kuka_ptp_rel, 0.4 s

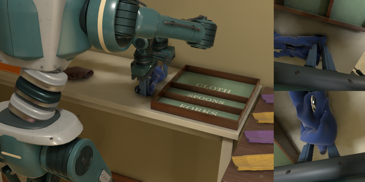R joints 68 34 -87 82 64 -72 -125, 539 -182 16, 17 -2 -99, 6 100 -1, 29. L joints 63 -17 -92 67 58 -84 -8, 371 -178 16, 10 -1 -100, -99 6 -10, 14. Torso joints 376. Base. Camera -886 -650 719, 82 33 -46, 38 -93 1

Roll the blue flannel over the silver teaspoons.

R: PTP_REL {A1 -0.11, A2 -0.01, A3 0.17, A4 -0.36, A5 0.46, A6 0.12, A7 -0.49}
R: GRIP(16.0)
L: PTP_REL {A1 0.00, A2 -0.14, A3 -0.04, A4 -0.18, A5 0.02, A6 -0.12, A7 -0.05}
L: GRIP(7.7)
